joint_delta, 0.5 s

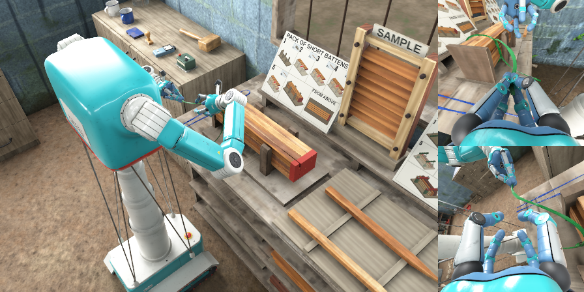R joints 31 27 -36 99 92 -74 118, 369 -24 1022, -24 81 -53, 18 -50 -85, 36, tips 0 -25 123, 25 0 123, 0 25 123, -24 0 123. L joints 6 43 -33 103 119 -43 47, 363 132 976, 20 -96 -21, -67 -29 68, 0, tips 0 5 125, 6 0 128, 0 -6 128, -6 0 128. Torso joints 592. Base. Camera -325 -1128 2093, 40 58 -71, 78 -62 -6

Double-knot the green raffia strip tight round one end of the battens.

R523447487428490525475501t500500500i500500500m500500500r500500500 L500500500501499501500500t500482489i470500482m500531481r531500482
